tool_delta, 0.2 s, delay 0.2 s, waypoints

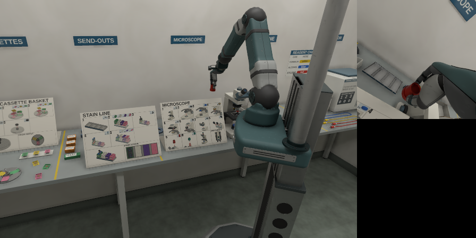R 242 456 1472, 0 100 1, -17 -1 98, 17, tips 15 24 124, 15 66 125, 7 45 63. Base. Camera 796, 1 43 90, 100 -3 0

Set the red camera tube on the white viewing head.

R503500500500500500486t501516496i503485495 B470501473
